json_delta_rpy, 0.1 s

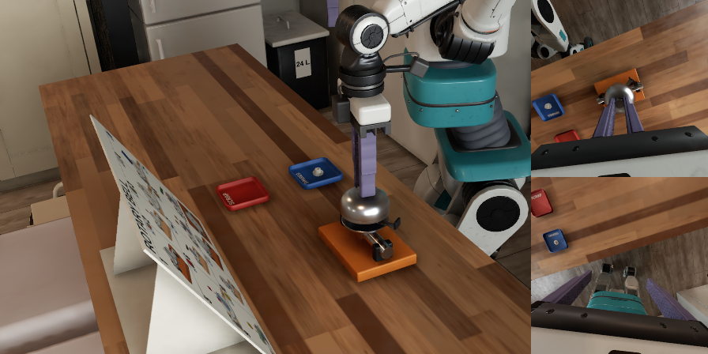R 304 20 1166, 0 0 -100, 0 -100 0, 128. L 267 582 1046, 0 0 -100, -23 97 0, 20. Base. Camera 310 1528 1616, 11 -86 -50, -99 -7 -9

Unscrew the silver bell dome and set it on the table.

{"left": {"grip": 0.27}}
